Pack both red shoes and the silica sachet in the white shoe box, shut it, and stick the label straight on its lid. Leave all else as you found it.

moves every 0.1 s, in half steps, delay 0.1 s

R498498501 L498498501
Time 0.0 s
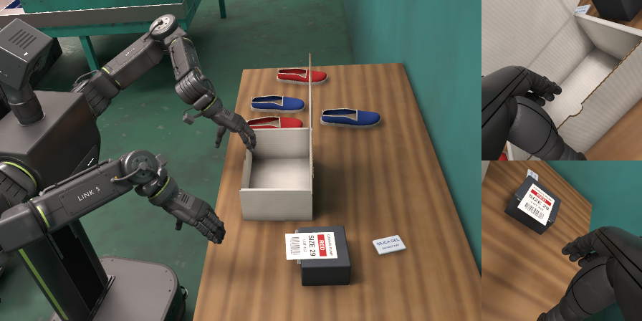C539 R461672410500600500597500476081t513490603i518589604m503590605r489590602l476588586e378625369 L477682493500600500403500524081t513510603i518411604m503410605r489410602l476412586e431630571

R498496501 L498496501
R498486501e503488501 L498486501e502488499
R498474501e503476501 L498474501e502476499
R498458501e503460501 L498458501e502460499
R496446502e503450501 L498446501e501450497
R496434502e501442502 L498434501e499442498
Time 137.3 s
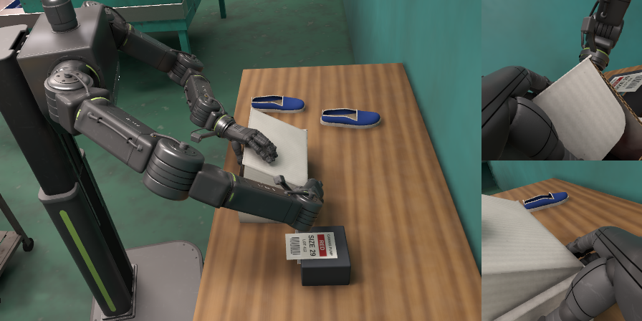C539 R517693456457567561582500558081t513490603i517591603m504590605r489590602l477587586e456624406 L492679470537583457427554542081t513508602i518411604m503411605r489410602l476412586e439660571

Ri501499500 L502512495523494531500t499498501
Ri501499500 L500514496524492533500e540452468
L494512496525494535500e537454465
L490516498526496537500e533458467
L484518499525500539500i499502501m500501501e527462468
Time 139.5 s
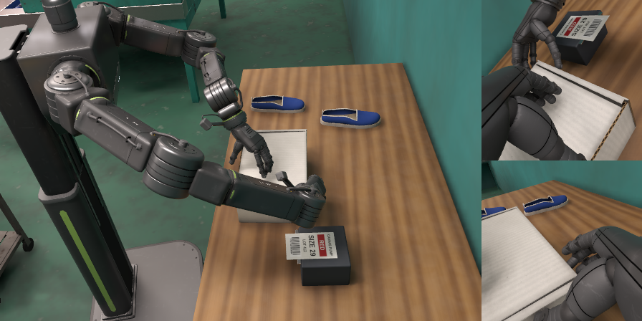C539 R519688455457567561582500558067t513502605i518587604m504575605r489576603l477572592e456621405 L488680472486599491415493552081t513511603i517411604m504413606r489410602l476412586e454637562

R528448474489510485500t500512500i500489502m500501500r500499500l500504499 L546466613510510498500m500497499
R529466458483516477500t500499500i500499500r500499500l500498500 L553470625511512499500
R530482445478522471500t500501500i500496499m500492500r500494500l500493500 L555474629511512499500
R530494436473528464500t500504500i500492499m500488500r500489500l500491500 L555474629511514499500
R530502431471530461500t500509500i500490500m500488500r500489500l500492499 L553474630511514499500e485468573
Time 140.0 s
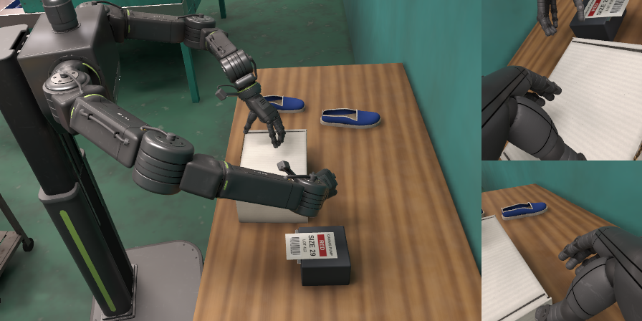C539 R526681446476579556587493548051t513510605i518576605m504571605r489571603l477567592e452615399 L499674497487599499419490558081t513511603i517411604m504410605r489410602l476412586e453631579

R529504429470532459500t500508500i500488500m500490500l499499499 L553474630511512499500e484466567
R530506431469532457500t500502500i500488500m500495500r500495499l500498500 L553474630513512499500
R530508431469532457500t500503500i500495500m500497500 L553474625510512498500
R530508431467530458500t500503499i500498500r500498500l500498500 L547478611510510498500
R530510431468530460500t501519495i499492498m500494498 L536482587508508498500
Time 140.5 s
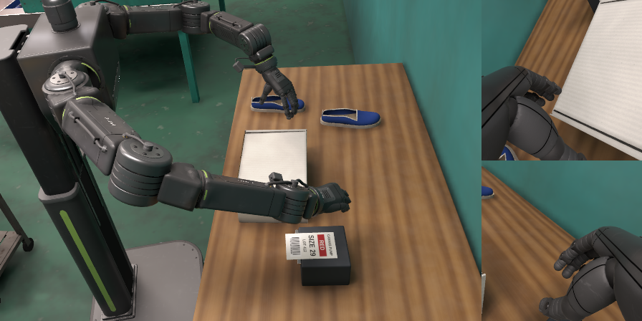C539 R533684432509591541592477533033t513517605i518563606m504561605r489562602l477563592e445614393 L509669520488599507424486564081t513511603i517411604m504410605r489410602l476412586e450626590

R529510434470530459500t500501500i500498500m500499500 L522488558
R530510436471530461500t500496501 L510494531
R526510442473528464500
R518506454479522472500 L498498505
R512504468486516480500m500501500
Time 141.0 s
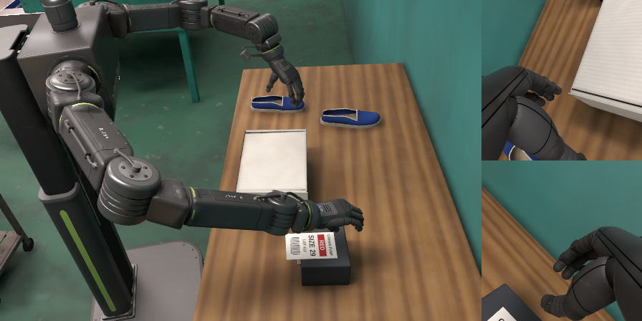C539 R541686417541590515588456521029t513519605i518561605m504560605r489561602l477563592e438623390 L513668530488599510426484565081t513511603i517411604m504410605r489410602l476412586e449624594

hold
hold
hold
hold
hold
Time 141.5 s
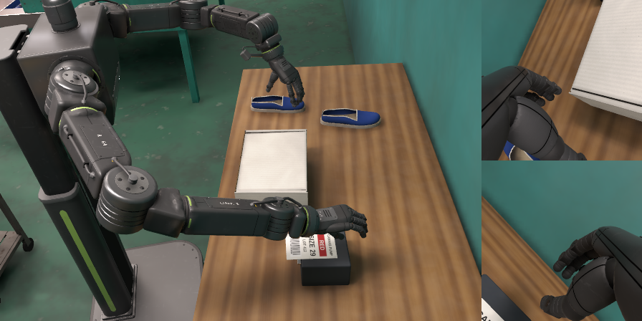C539 R542686415546588511586453518030t513518605i518561605m504561605r489561602l477563592e437626390 L513668530488599510426484565081t513511603i517411604m504410605r489410602l476412586e449624594

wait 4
B499503498
R496498502 B498513489
R495496504 B496527477
B494542465
B492552457
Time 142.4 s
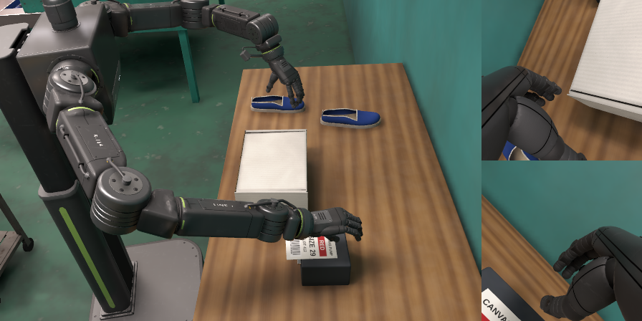C539 R536687414546588509587453514030t513518605i518561605m504561605r489561602l477563592e427626396 L513668530488599511429484569081t513511603i517411604m504410605r489410602l476412586e451624600

B492557452
B492557452
B492553456
B494544463
B496530474
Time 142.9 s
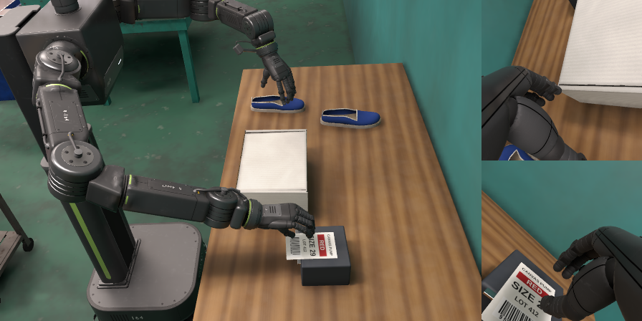C539 R513686417547588501588453501030t513518605i518561605m504561605r489561602l477563592e405626413 L508668536490599512440485579081t513511603i517411604m504410605r489410602l476412586e457624611

B498515487
hold
R497504493500500500500
hold
hold
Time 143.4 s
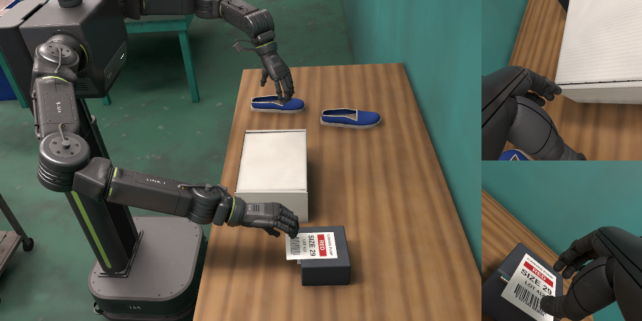C539 R507687417547588499588453497030t513518605i518561605m504561605r489561602l477563592e398626419 L507668536491599513444484581081t513511603i517411604m504410605r489410602l476412586e460624614

hold
R498494505
hold
hold
hold
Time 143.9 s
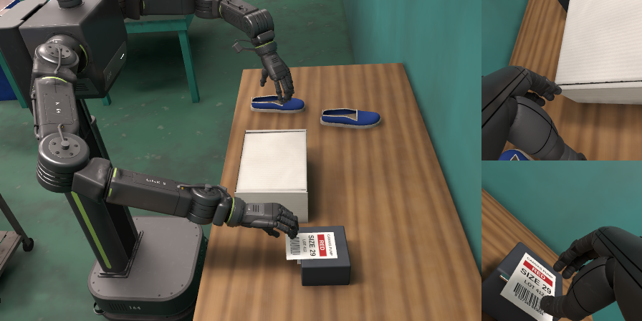C539 R507686418547588499588453497030t513518605i518561605m504561605r489561602l477563592e398626419 L507668536491599513444484581081t513511603i517411604m504410605r489410602l476412586e460624614

hold
hold
R499504503
R499514503
R501532502
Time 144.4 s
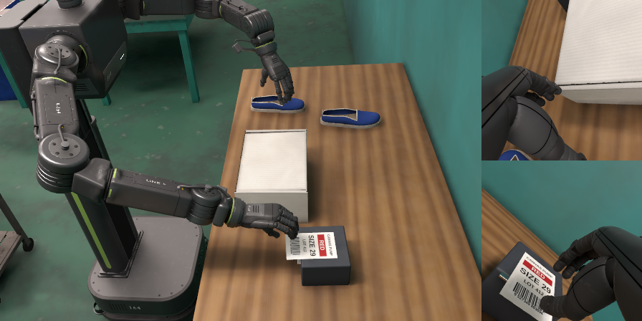C539 R507687418547588499588453497030t513518605i518561605m504561605r489561602l477563592e398627419 L507668536491599513444484581081t513511603i517411604m504410605r489410602l476412586e460624614

R503546501
R505554502
R510552502
R518540501
R524522500
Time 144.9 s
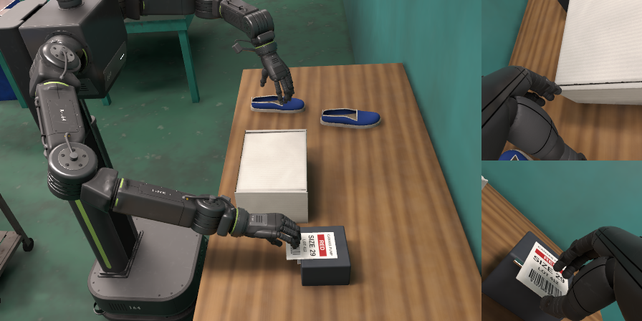C539 R508695418547588499588453497030t513518605i518561605m504561605r489561602l477563592e400635422 L507668536491599513444484581081t513511603i517411604m504410605r489410602l476412586e460624614

R524508500
R519502502
R510498502
hold
hold
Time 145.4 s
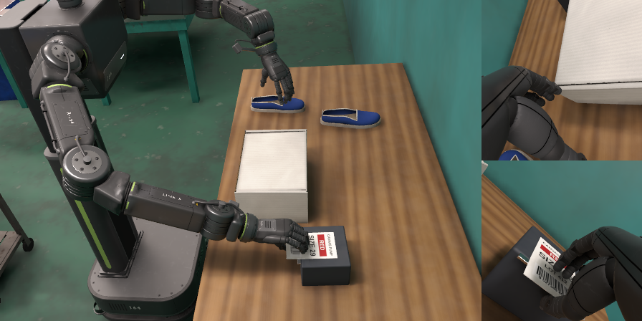C539 R513699417547588499588453497030t513518605i518561605m504561605r489561602l477563592e404639425 L507668536491599513444484581081t513511603i517411604m504410605r489410602l476412586e460624614

hold
R499498503
hold
Rt500506500i500494500m500495500r500495500l500495500
R496496502
R496494502499500498500i500494500m500495500r500494500l500495500
R496490502500500496500t500505500i500494500m500495500r500494500l500495500
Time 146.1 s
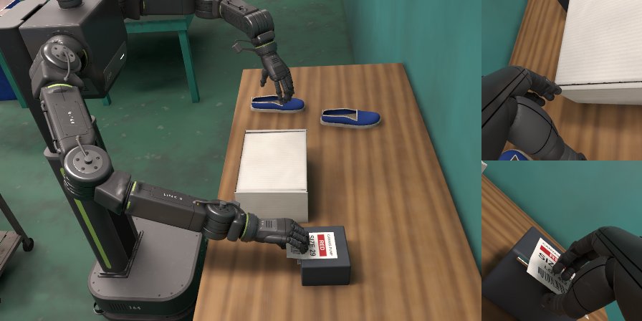C539 R513698417547588499588453497020t513523605i518556606m504556605r489557602l477558592e404639425 L507668536491599513444484581081t513511603i517411604m504410605r489410602l476412586e460624614

R496488502499500494500t500505500i500494500m500495500r500494500l500495500
R496484502498500492500t500505500i500494500m500495500r500494500l500495500
R495484503498500492500t500505500i500494500m500495500r500494500l500495500
R495484503500500491500t500505500i500494500m500495500r500494500l500495500
R495484503500500491500t500505500i500494500m500495500r500494500l500494500
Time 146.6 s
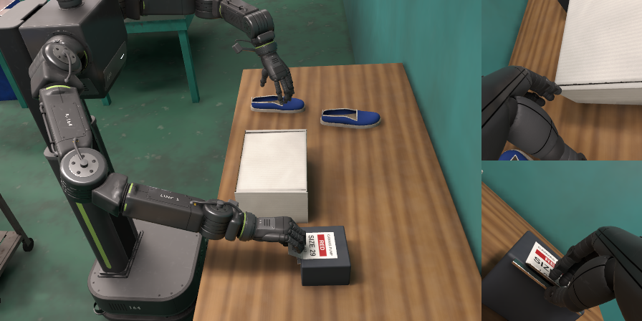C539 R512696417551586498586449497005t513530605i518547606m504549605r489548603l476551592e401641425 L507668536491599513444484581081t513511603i517411604m504410605r489410602l476412586e460624614

R495486504500500491500t500506500m500495500r500495500l500494500
R497486503500500491500t500503500m500499500r500496500l501494500
R496486502500500491500t501516493i499490496m500497498r500495499l501494500
R498482501498500490500t504530483i498483491m500493495
R501474502499500487500t506538474i497478488m500491494
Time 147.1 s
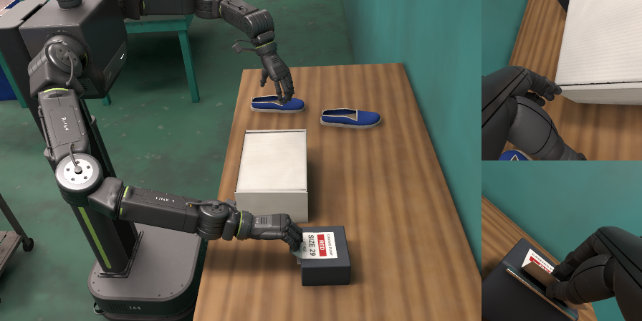C539 R512694417556583498583444497000t513534605i518543606m504544605r489541602l477542592e399645426 L507668536491599513444484581081t513511603i517411604m504410605r489410602l476412586e460624614

R510462502498500486500t506535476r502495497
R519452502499500483500t506533478i497476487m501488494
R527440501500500480500t506532479
R531432501500500480500i497475486
R527422501501500482500r499501500
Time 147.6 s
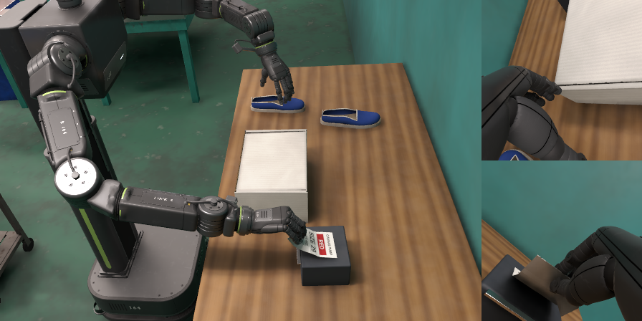C539 R516685417565576498576435498000t512537603i518544606m501545605r491535599l477540592e399648428 L507668536491599513444484581081t513511603i517411604m504410605r489410602l476412586e460624614

R518412501500500485500
R505404506499500489500
R492404517498500492500
R487418539
R490442569500502496500
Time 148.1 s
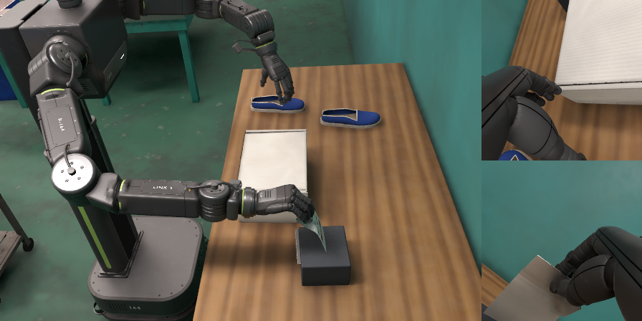C539 R519669418571570497570429498000t512537603i518544606m501545605r490536600l477540592e398642424 L507668536491599513444484581081t513511603i517411604m504410605r489410602l476412586e460624614

R494466597e507460486
R499484617500504500500e518474496
R499492628i497475486m503488493
R501498632500504500500
R502498633
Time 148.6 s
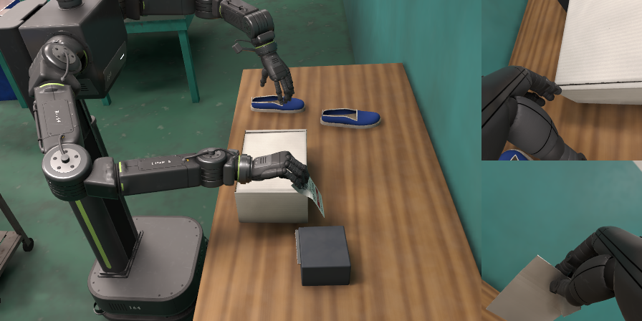C539 R518661439572569496569428496000t513538603i518543606m505545605r490536600l477540592e400634422 L507668536491599513444484581081t513511603i517411604m504410605r489410602l476412586e460624614

R502498633500502500500
R502496633500502500500t505532480i497475486m497489494e553526535
R502498633
R502498633500502500500
R502498629500504500500
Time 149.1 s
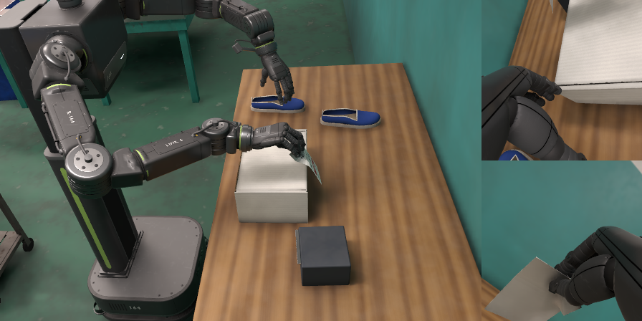C539 R519661466572569494569428495000t512537603i518543606m508545605r490537600l477540592e410640429 L507668536491599513444484581081t513511603i517411604m504410605r489410602l476412586e460624614

R503496611
R502496585t507532479m496488493e543522542
R498498554
R497498528
hold
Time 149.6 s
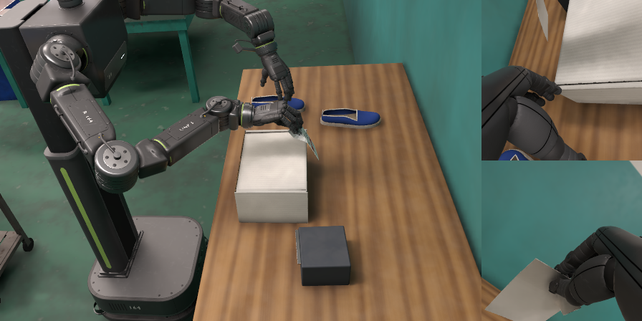C539 R520661484572569493569428494000t512537603i518543606m508545605r490537600l477540592e417645436 L507668536491599513444484581081t513511603i517411604m504410605r489410602l476412586e460624614

hold
Rm497487492
hold
hold
Rt509532479m502488493
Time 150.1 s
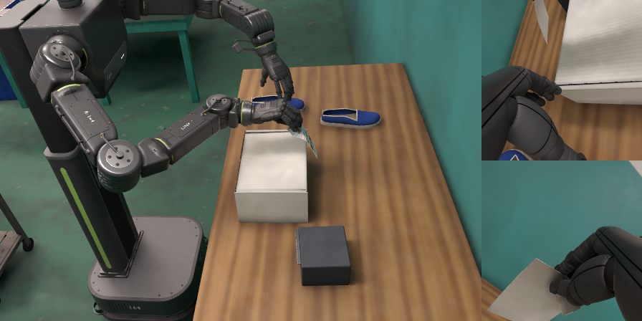C539 R520661485572569493569428494000t511537603i518543606m502545605r490537600l477540592e418645436 L507668536491599513444484581081t513511603i517411604m504410605r489410602l476412586e460624614

R497498499m503489494
hold
R497500499
hold
hold
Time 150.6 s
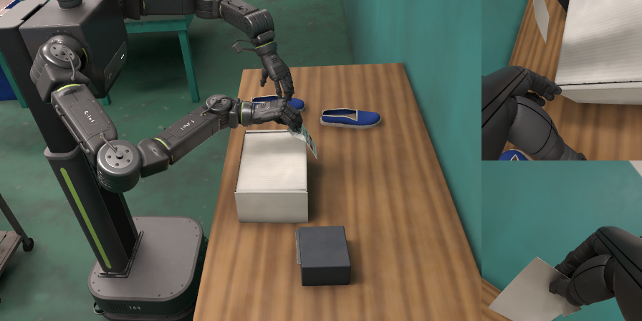C539 R520661485572569493569428494000t512537603i518543606m503545605r490537600l477540592e418645436 L507668536491599513444484581081t513511603i517411604m504410605r489410602l476412586e460624614

R498498501
hold
R498498501500502500500
R491506500500504500500
R485516500500506500500
R472528502502506499500t508531480i497475485
R460536503502508499500 L498500496
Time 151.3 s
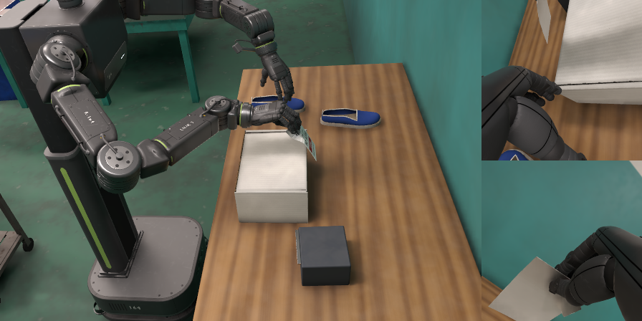C539 R519663484572569492569428492000t512537603i518543606m503545605r490537600l477540592e417646437 L507668536491599513444484581081t513511603i517411604m504410605r489410602l476412586e460624614

R448536506 L498506486
R442534507 L498512472
R440532508e471510489 L500518456
R440534508 L500524443
R442536509 L501528436
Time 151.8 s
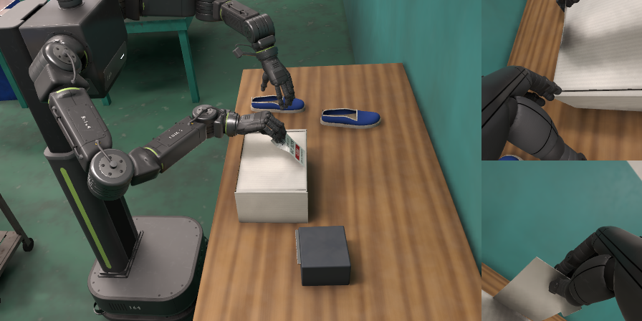C539 R507671486572569490568428489000t512537603i518543606m503545605r490537600l477540592e410650435 L507670530491599513444484582081t513511603i517411604m504410605r489410602l476412586e461625608

R442540509499500503500 L502530433
R445542510500500504500 L502528433
R447544509 L502528437
R453540508500500504500 L499522450
R463534506500500504500 L499516465
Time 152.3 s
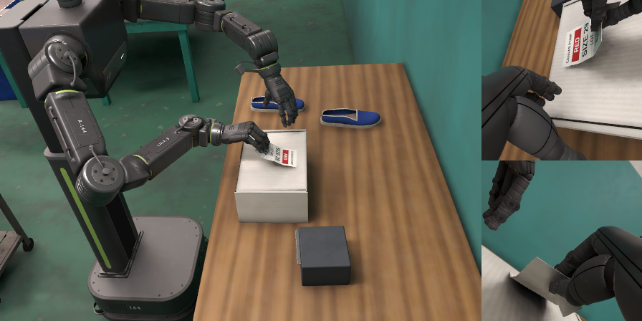C539 R496680487570571490570429489000t512537603i518543606m503545605r490537600l477540592e404653434 L508677517491599513444484581081t513511603i517411604m504410605r489410602l476412586e461628595

R476522505 L498508481
hold
R495504503501500502500t507531481i497475485m501488493
R497500503
hold
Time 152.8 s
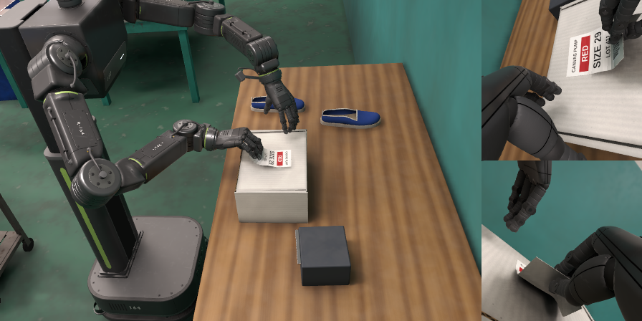C539 R494683487569572490571430489000t513537604i518543606m506545605r490537600l477540592e402654434 L508678514491599513444484581081t513511603i517411604m504410605r489410602l476412586e461628592

Rm497487492
hold
hold
R499498503t508531481m501488493
hold
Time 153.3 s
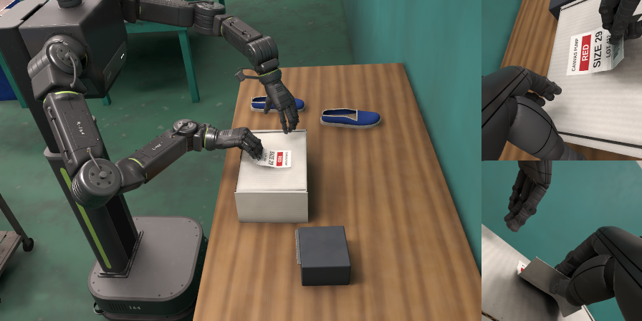C539 R494683488569572490571431489000t512537604i518543606m502544604r490537600l477540592e402654434 L508678514491599513444484581081t513511603i517411604m504410605r489410602l476412586e461628592

R499498503
hold
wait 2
R496498502500498500500
hold
R494498501502496499500
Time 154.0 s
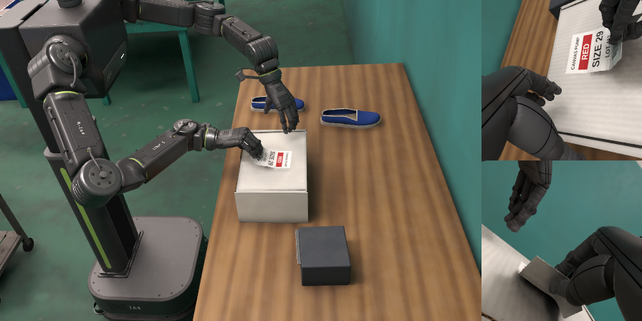C539 R494683488569572490571431489000t512536604i518543606m501544604r490537600l477540592e402654434 L508678514491599513444484581081t513511603i517411604m504410605r489410602l476412586e461628592

R494498501502496499500
R494498501502494499500t507531481i497474485
R496498500502496499500
R496498500
R496498500502498499500
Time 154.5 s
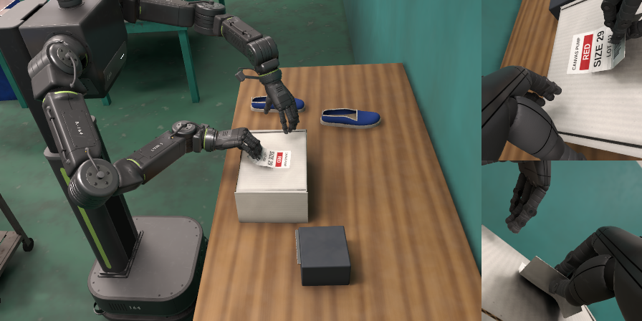C539 R493683488569572494571431491000t512536604i518543606m501544604r490537600l477540592e401653432 L508678514491599513444484581081t513511603i517411604m504410605r489410602l476412586e461628592

hold
hold
hold
L496500491
Rt506531481i497473484 L492502477
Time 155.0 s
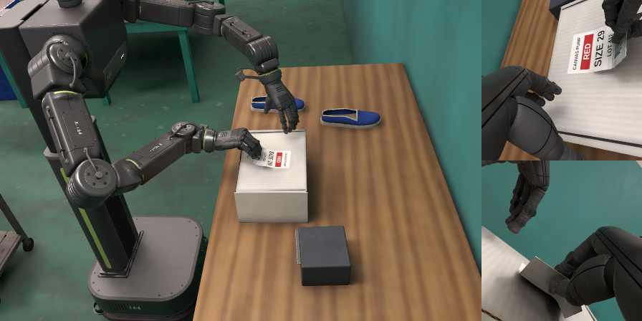C539 R493683488569572495571430491000t513536604i518543606m501544604r490537600l477540592e401653432 L508678514491599513444484581081t513511603i517411604m504410605r489410602l476412586e461628592

L485508452
L478512429
L473518413
L472520411
L475524428
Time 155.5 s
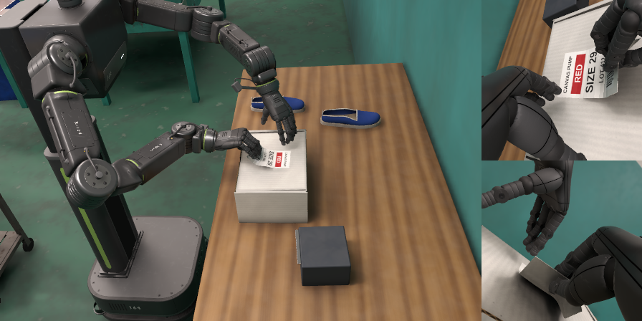C539 R493683488569572495571430491000t512536604i518543606m501544604r490537600l477540592e401653432 L505681500491599513444484581081t513511603i517411604m504410605r489410602l476412586e459629579

L483528448
L490528474
L493522490
L497514499e498500490
L496508502
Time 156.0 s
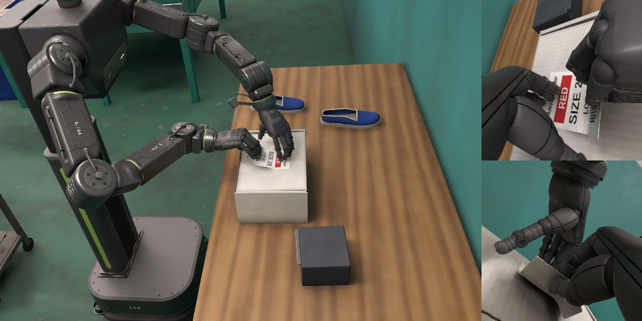C539 R493683487569572495571430491000t512536604i518543606m501543604r490537600l477540592e401653432 L503685493491599512444485581081t513511603i517411604m503411605r489410602l476412586e456631571

Lm500499501
hold
Lm500498501
Rt505531482i497472483m503489493
Rt502517493i499485493m502494497
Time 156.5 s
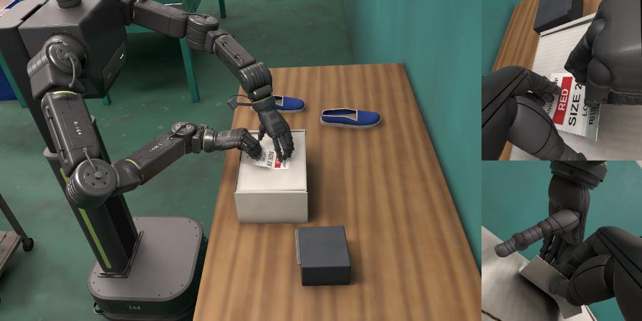C539 R493683487570572495571430490000t512536604i518543606m502543604r490537600l477540592e401653432 L503685493492599512444486582081t513511603i517411604m503412605r489410602l476412586e457630572

Rt500501500i499500500m499500500 Lm501497501
Rt500499500i501501500m499501500r500501500l500501500 Lm501496501
Rt501499500i501502500m499502500r500502500l500502500
Rt501498500i501502500m500502500r500503500l500503500 Lm501496500
Rt501499499i500506501m499503500r500504500l500503500
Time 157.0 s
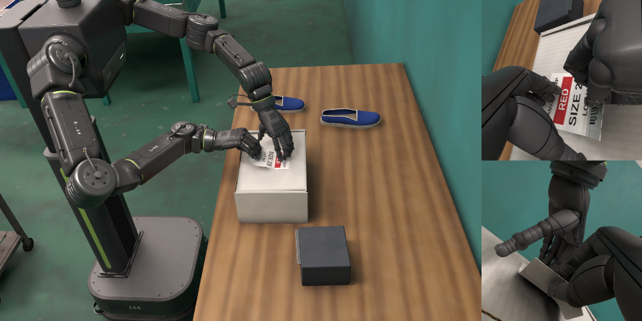C539 R493682488569572495571430491000t512533605i517543606m501545604r490538600l477541592e401653432 L503685493492599512444486582081t513511603i517411604m503412606r489410602l476412586e457630572

Rt501492499i500511499m500508500r499509501l500512500 Lm501495500
Rt501485499i500519498m500513500r499517502l499518500
Rt501477499i500518498m501515501r500520502l500521500 Lm501494499
R499498503t501475498i500517500m501516501r500520502l500516500
Rt501478498i500509501m502510501r500514501l501511499
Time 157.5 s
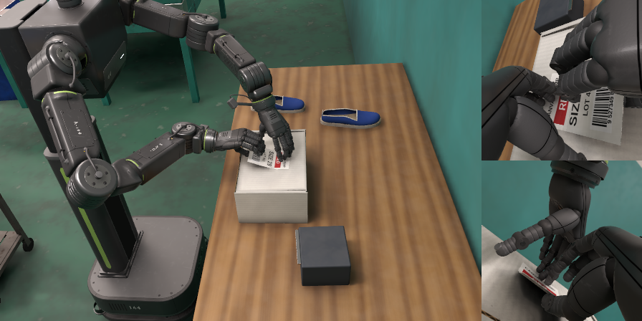C539 R493683488569572495571430491039t513512603i517564605m502563605r489561602l477565592e401653432 L503685493492599511444486582081t513511603i517411604m504413605r489410602l476412586e457630572

Rt500493500m502506500r500508500 Lm500493499
Rt499505502 Lm500493499
Rt499509502l500501500
R498498501t499506501
R492496502
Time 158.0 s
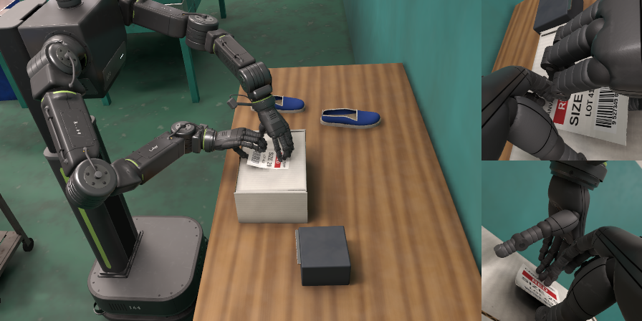C539 R493682488569572495571430491047t513509604i517568606m503569605r489569602l477571591e401653432 L503685493492599512444486582081t513511603i517411604m503411605r489410602l476412586e457630572

R484494503 Lm500493500
R474494505e494492492 L497504503
R467492504 Lm500492500
R464492499
R473494484499500503500 L497506503
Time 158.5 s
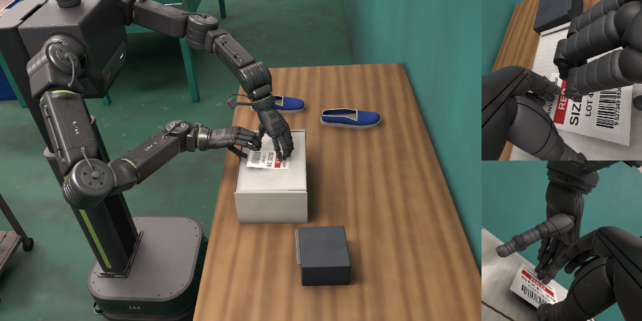C539 R488681488569572495571430491046t512510604i517568606m503569605r489569602l477571592e399652430 L502685493492599512444486582081t513511603i517411604m503410606r489410602l476412586e457630572

R488494464 Lm501494499
R504496441498500505500
R517496426496500506500
R523498421497500508500 Lm501496499
R523502426 L496504502
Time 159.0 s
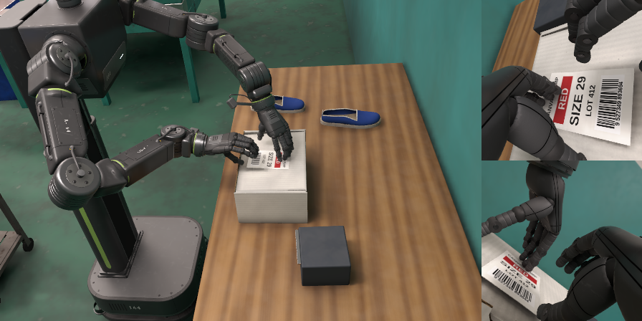C539 R487680478567574494573432492046t512510604i517568606m503569605r489569602l477571592e395647426 L502685493492599512444486582081t513511603i517411604m503408605r489410602l476412586e457630572

R518510443498500505500 Lm501497499
R510518465
R504522485 L495504504
R500518496 L494504505m501498500
R500512500 L485504507m501499500
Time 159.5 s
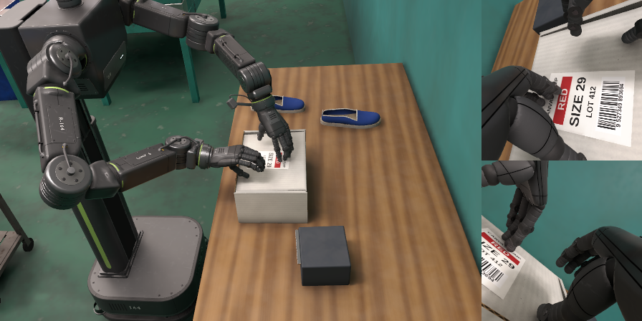C539 R490683469565576493575434492046t512510604i517568606m503569605r489569602l477571592e393642423 L502685493492599512444486581081t513511603i517411604m503407604r489410602l476412586e457630572

Rt500499500 L472504506
Rt500498500 L459504508m501502501
Rt500497500 L451504509m501504501
Rt500496501 L446504512m501506502
Rt500495501 L444504513m501506502
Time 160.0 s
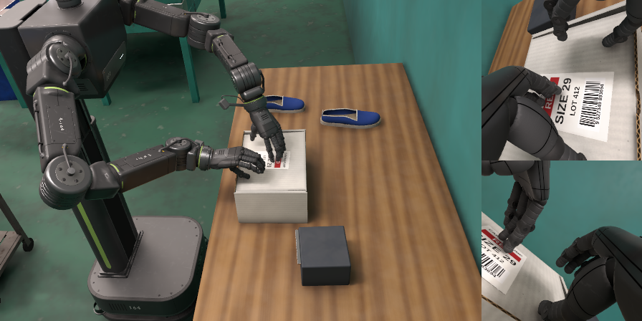C539 R490684469565576493575435492043t513513604i517568606m503569605r489569602l477571592e393643423 L495686494492599512444486582081t513510603i517411604m503406604r489410602l476412586e458632577

Rt500494501 L441504512m501506502
Rt500493500 L441504512m501506502
R499502503 L444500513
R499500503t500492500 L450492512m501505501
R498486501t500492500 L462476518
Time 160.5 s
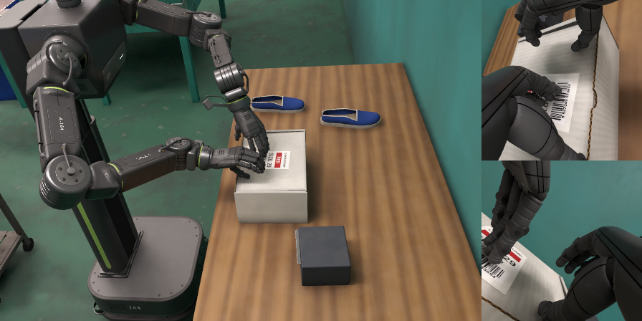C539 R490684469565576493575435492043t513513604i517568606m503569605r489569602l477571592e393643423 L484686496492599512444485582081t513511603i517411604m504412606r489410602l476412586e459634583

R497464497t500491500e501474488 L478454528m500501500e512474530
R491444480500500500500 L493440547m500498499
R483434453501498502500t500501500 L506436574m499497499
R476436425500500504500t500504500 L515438594
R473440407501500506500t500505500 L521440607
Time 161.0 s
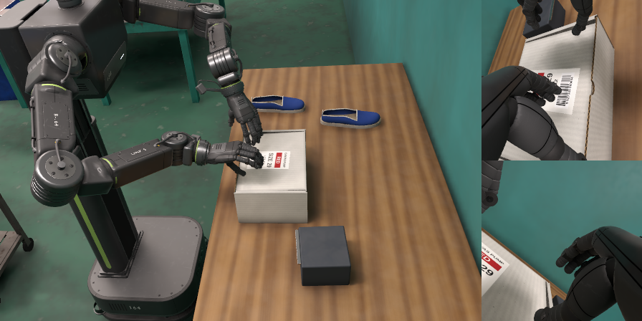C539 R489675462564576494576436492049t513507604i517568606m503569605r489569602l477571592e389633419 L483675506491599512444485581081t513511603i517411604m503411605r489410602l476412586e461628594

R472448411501500506500 L524440610
R478460429 L523444608
R484474455500500504500 L521450594
R492486477 L516462574e494466560
L509476549e496472539
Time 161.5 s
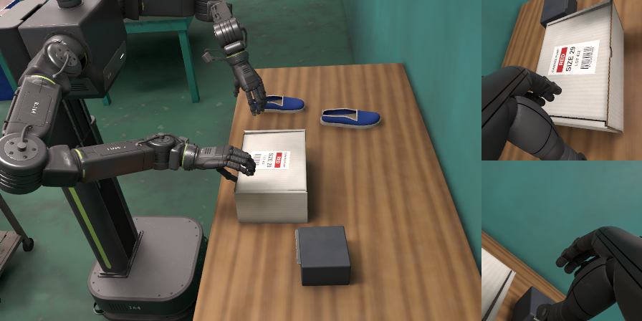C539 R484667449561579494578438492046t513510604i517568606m503569605r489569602l477571592e380620415 L488665526491599512444485582081t513511603i517411604m503411605r489410602l476412586e460623612

Le498478521
L501494511
hold
hold
hold
